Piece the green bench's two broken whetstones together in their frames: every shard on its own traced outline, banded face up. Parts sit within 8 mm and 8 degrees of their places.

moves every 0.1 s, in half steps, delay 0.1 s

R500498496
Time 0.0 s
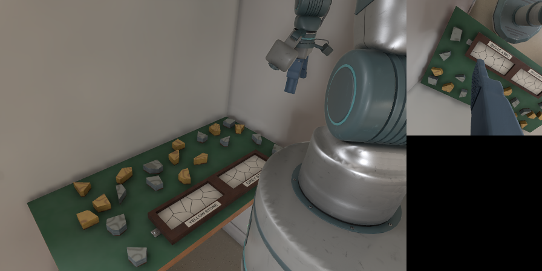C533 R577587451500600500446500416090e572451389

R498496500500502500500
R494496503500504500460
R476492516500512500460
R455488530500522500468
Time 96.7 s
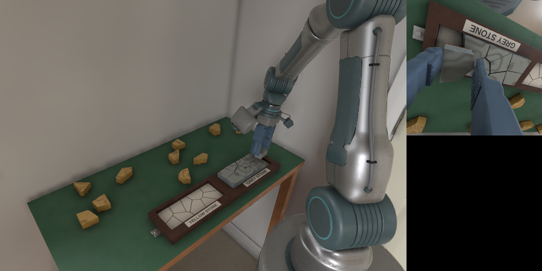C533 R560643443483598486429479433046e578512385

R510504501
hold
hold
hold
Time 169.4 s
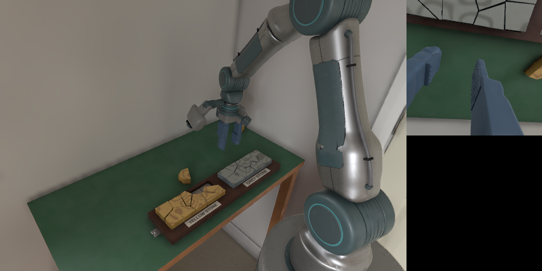C533 R530643457495600497423494437049e563517391

R547504619505442494500
R547508619504442496500
R545516617506440497500
R545522615506442499500
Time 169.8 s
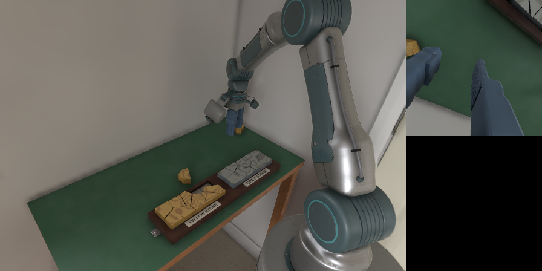C533 R540645481498600498455497411049e564527407

R539526600506450499500
R532524581504460498500
R519518552504474498500
R509512527504486498500
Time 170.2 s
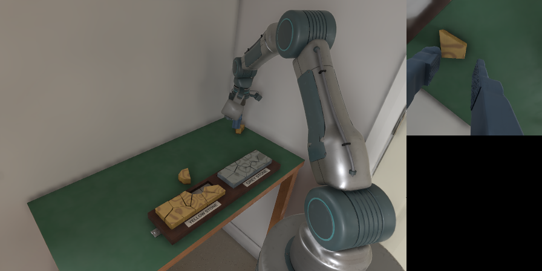C533 R547650499499600499483499401049e566538419

hold
hold
hold
R500498498
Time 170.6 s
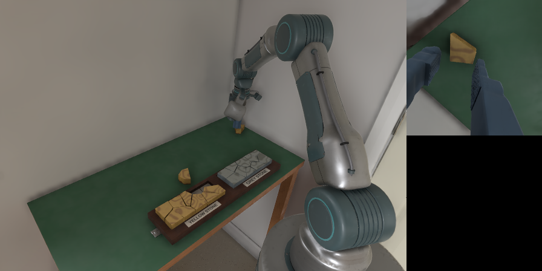C533 R547651500499600500486500401049e566539419

hold
hold
hold
R500496496
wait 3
R500504498500498500500
R500512500
R500520500
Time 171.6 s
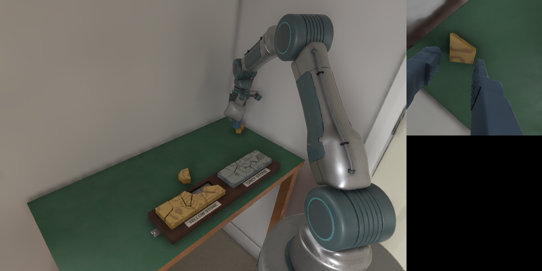C533 R547652500499600500486500401049e566539420

R502522498
R502520498
R502512500
R500504500
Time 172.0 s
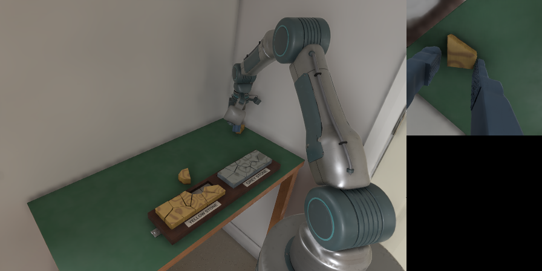C533 R547657500499600500486500401049e565541422

hold
R500498496500500500482
hold
hold
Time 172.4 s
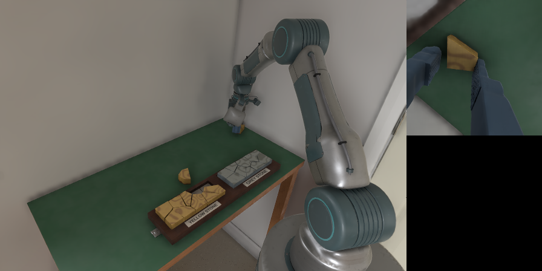C533 R547657500499600500486500401046e565542422

R500496498
hold
hold
R500490498
R500482498
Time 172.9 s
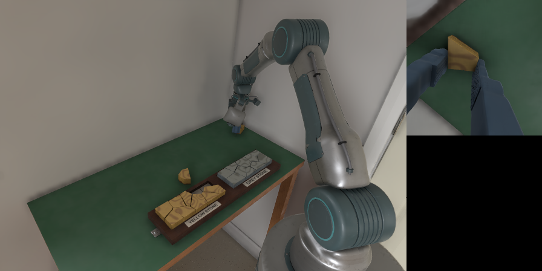C533 R547657501499600500486500401039e565541422

R499468494
R496456483500504500500
R484446458500510500500
R470442433500518500500
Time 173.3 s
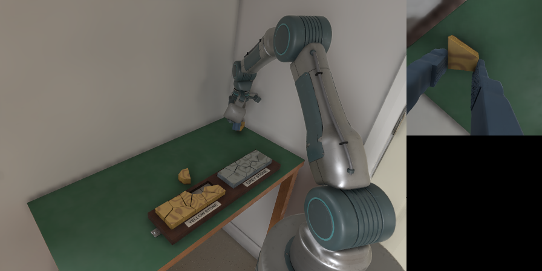C533 R546651499499600500484500401039e565536417

R457444401500528500500
R447450380498534500500
R442462368498536500500
R443474366498536500500
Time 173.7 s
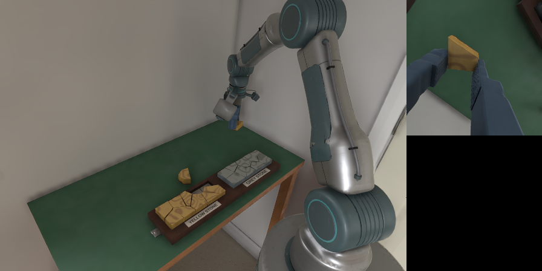C533 R539642482499600501468501405039e563526405

R443486364498538502500
R441494364498538502500
R441502364498538502500
R441508366498538502500
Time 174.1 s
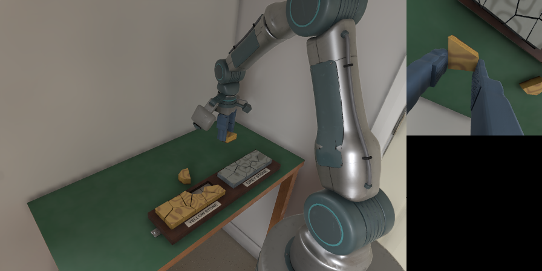C533 R525639451500600501441500419039e560514383

R441514366498538502500
R442520370498536502500
R449524385498532502500
R459526406498526502500
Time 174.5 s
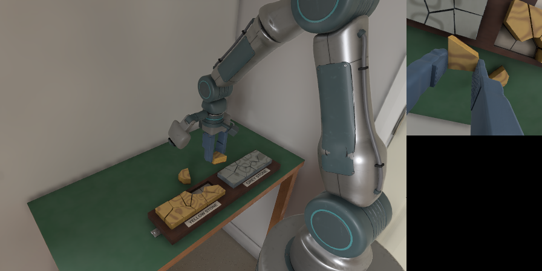C533 R513642425500600501422500437039e557511372

R474520439498516502500
R487512467498508502500
R497506488498504500500
hold
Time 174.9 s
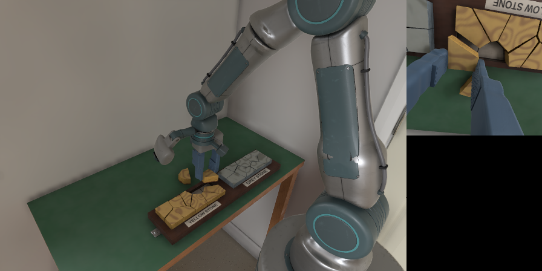C533 R508646413499600500416499446039e555511370

R500498500
hold
R500498498
R500506500502500500500
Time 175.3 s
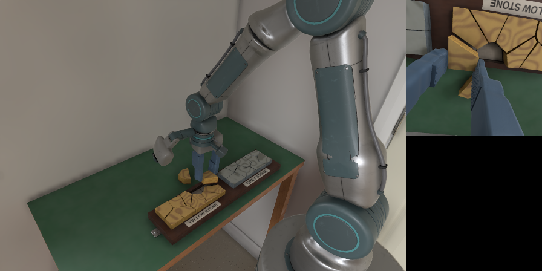C533 R508647413499600499416499446039e555511371

R500516498504498502500
R502518498
R502514496
R502514496
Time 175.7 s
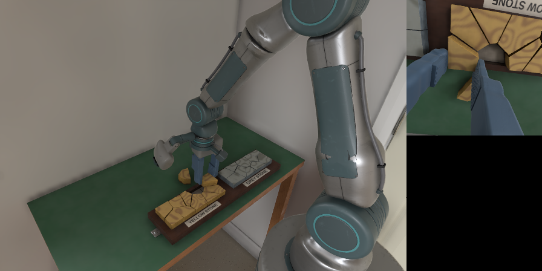C533 R508650413498600501416499445039e553512372

R500514496
R502514498
R502512500
R504508500
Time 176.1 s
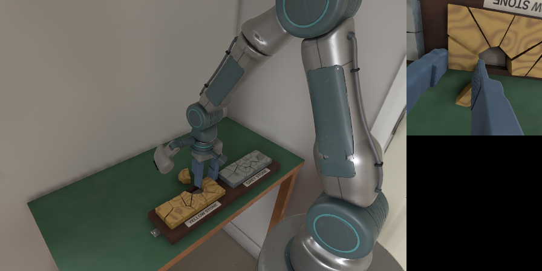C533 R508654413498600501416499445039e551513374

R502504500
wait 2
R502498498
hold
R500498498500500500510
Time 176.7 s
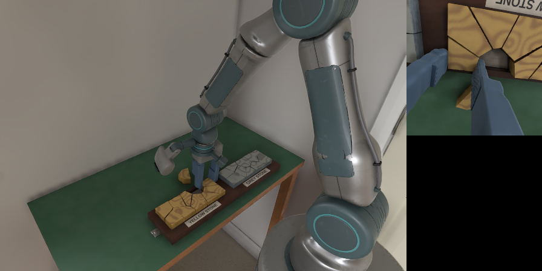C533 R509655413498600501416499445039e551513374

R500498498500500500506
hold
hold
hold
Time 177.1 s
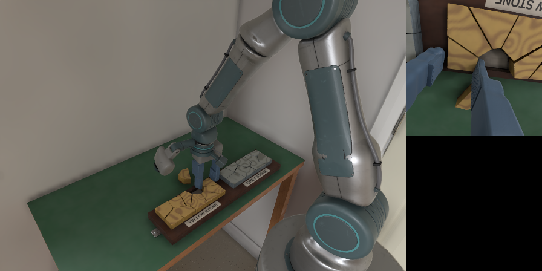C533 R509655413499600501416499445045e551513374

hold
R500488498
R500474498
R498460500500502500500
R494456503498506502500
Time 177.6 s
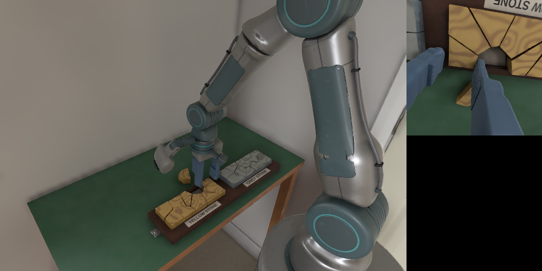C533 R508650413499600501416499446045e553512372

R479464514495514508500
R464478523493522513500
R447494533490530519500
R436506540488536523500
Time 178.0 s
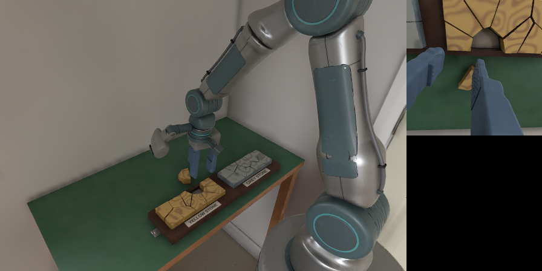C533 R501646417490599497410490459045e554512373

R438510538490536523500
R449510531494530520500
R468506519497520514500
R483504510499510508500
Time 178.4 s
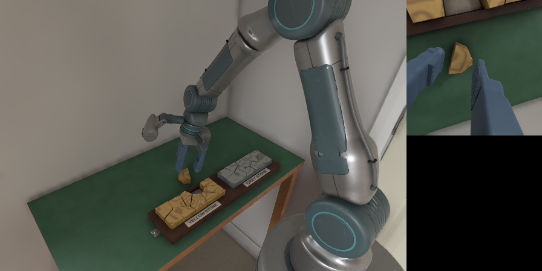C533 R490648424476597495405475479045e550516380

hold
hold
R500498498
hold
hold
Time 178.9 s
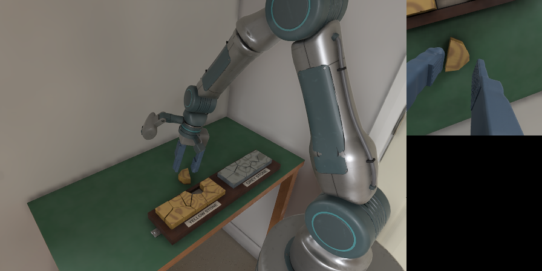C533 R489648425475597495405474481045e550516381

R502504498
R502512496
R500522496500502502500
R500524498
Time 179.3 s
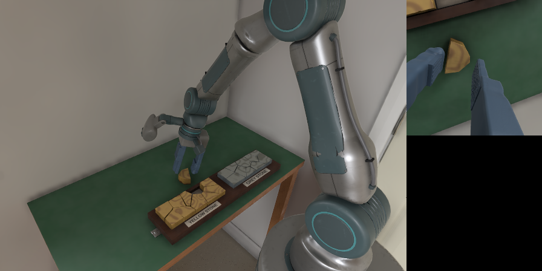C533 R489651425474596495405474481045e549517382

R504520500
R504514498
hold
hold
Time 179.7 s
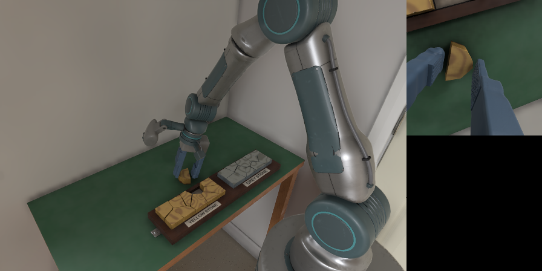C533 R490655425474596495405473482045e547518384

hold
R502498498500500500482
hold
hold
hold
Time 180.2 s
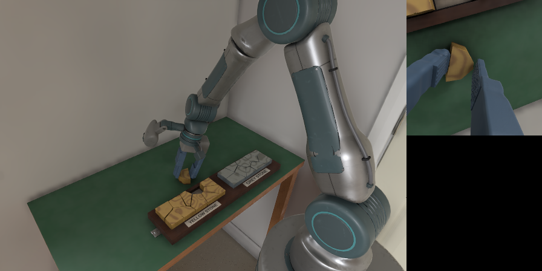C533 R490655425474596495405473482036e547518384

hold
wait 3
R500490500
R500480498
R502466498502496500500
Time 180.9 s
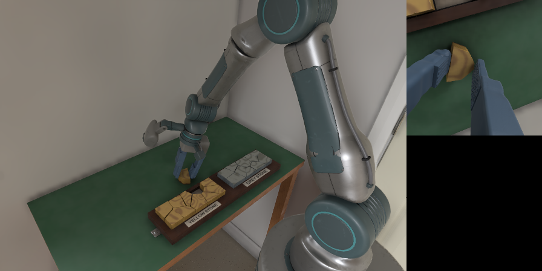C533 R490654425474596495405473482036e548518383

R505456494502490500500
R507450487500474500500
R512448481498454500500
R519456472498434500500
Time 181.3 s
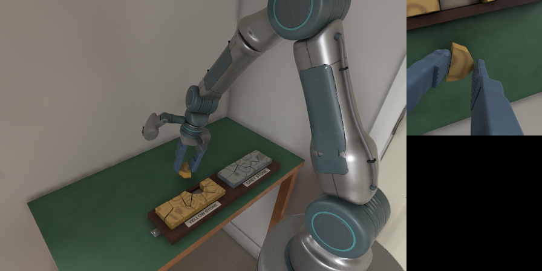C533 R491645423474596492409473469036e552514379

R525466466498420500500
R528480462500412500500
R528490462500408500500
R530496463498408500500
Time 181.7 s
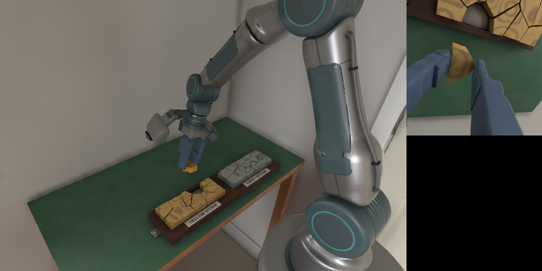C533 R496640417482596480440473425036e554513377

R530498463498408498500
R530500463498408498500
R530502465498408498500
R529506467498410500500
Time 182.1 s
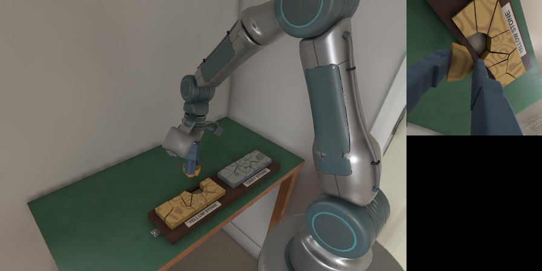C533 R502640409499596473499473404036e551514376

R529510469500412500500
R527512470500424500500
R520510476500438498500
R513508485500460498500
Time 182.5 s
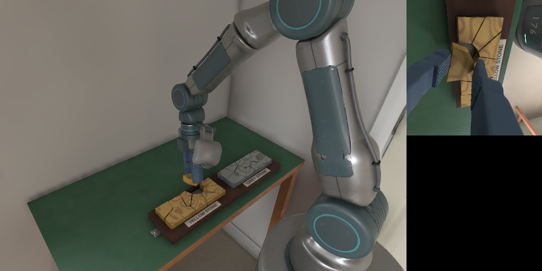C533 R507643403514596477552473419036e549514374

R507504493500478500500
R504500496
R502498498
hold
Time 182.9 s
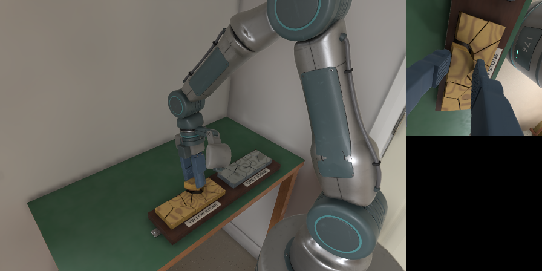C533 R508644402518596479563473428036e548514373

hold
R502498500
R502500500
R502502500
R502502498
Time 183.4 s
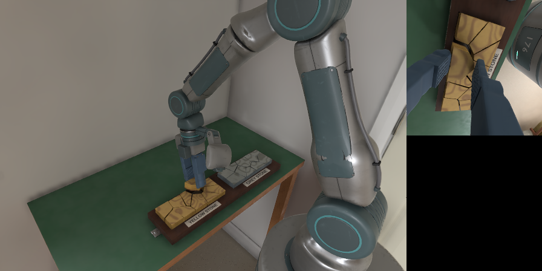C533 R508644402517596479563473427036e548514374

hold
hold
hold
R500498498498500500500
hold
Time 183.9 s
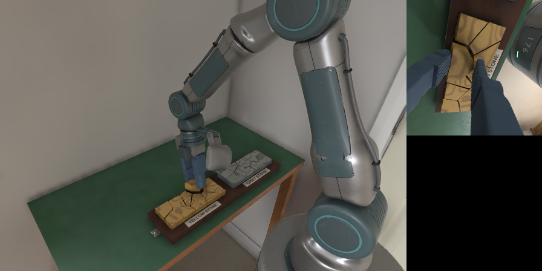C533 R509645402517596479563473427036e548514374

R502504500
R502508498
R504512496
R507512493
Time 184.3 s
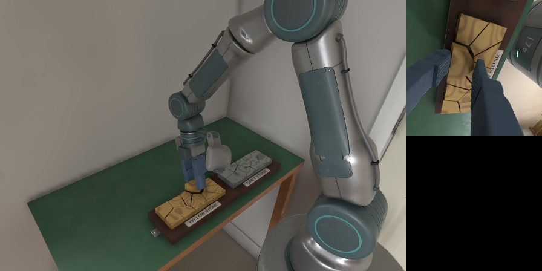C533 R509646402518596478563472428036e547515375

R507514495
R504514496
R500514500
R500512500
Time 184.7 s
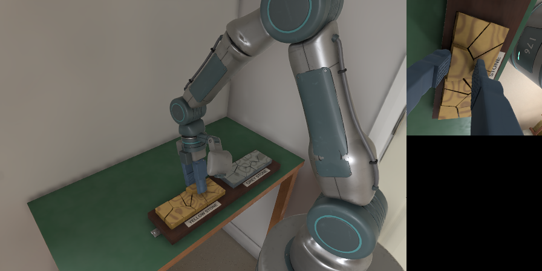C533 R509650402518596478563472428036e545516376

hold
hold
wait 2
R502500498500500500510
R502500498500500500505
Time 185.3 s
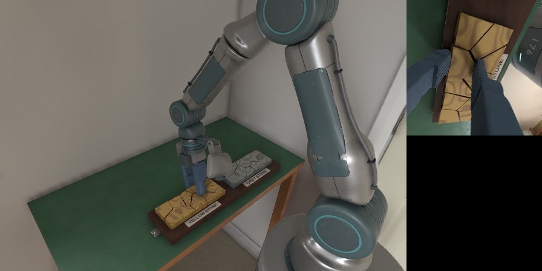C533 R509651402518596478563472428036e545516377

hold
hold
hold
hold
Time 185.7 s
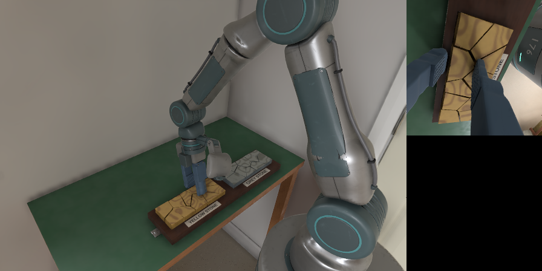C533 R509651402518596478563472428041e545516377

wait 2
R502498498
R502492496
R502480496
R500462496500500500529
R499438492
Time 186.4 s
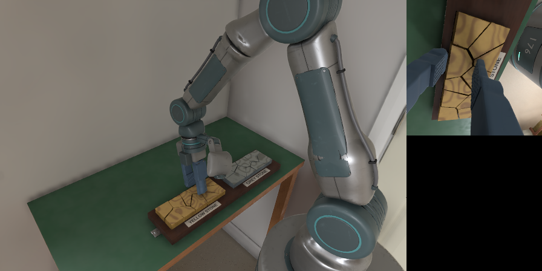C533 R509647401518596478563472428041e547515375

R496418482502500502500
R488406457507500507500
R481404430511500509500
R474416399513500511500
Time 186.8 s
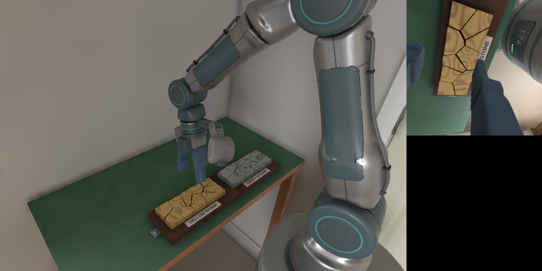C533 R507630393514597482564478427070e559508361

R465434380517500514500
R464460372517500514500
R466480374517500514500
R470494397513500513500
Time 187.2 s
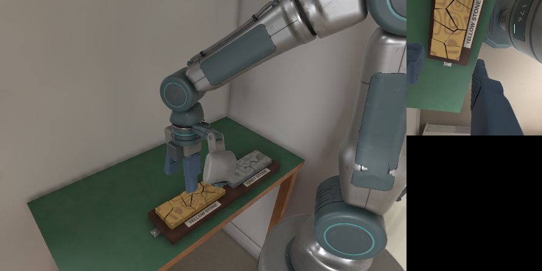C533 R500620368505600496565493425070e573504348

R477498421507500511500
R488500455503500506500
R494500477
R499498492
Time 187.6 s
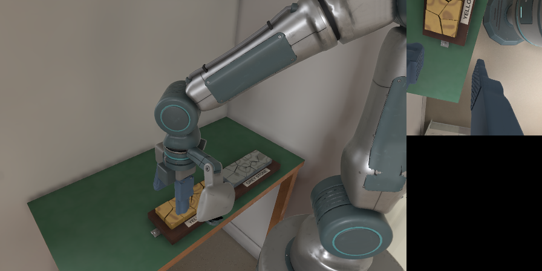C533 R497620357500600501566500424070e575504346

hold
hold
hold
hold
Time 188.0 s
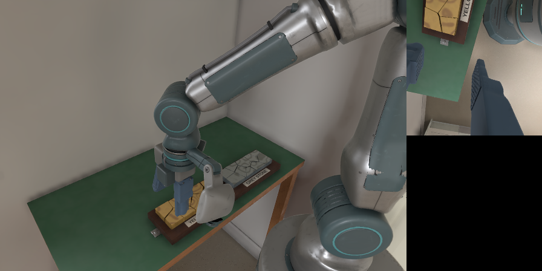C533 R497620357500600500566500425070e575504346

hold
hold
hold
hold
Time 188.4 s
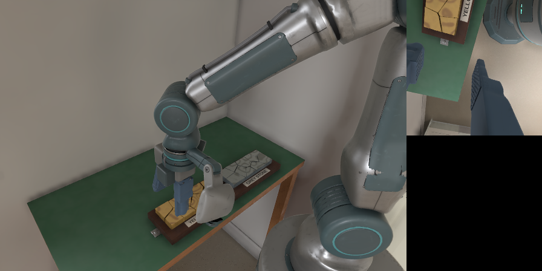C533 R497620357500600500566500424070e575504346

hold
hold
hold
hold
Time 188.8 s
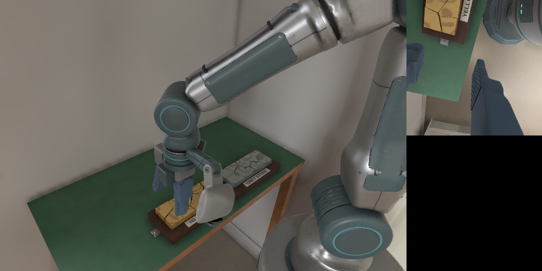C533 R497620357500600500566500424070e575504346

done
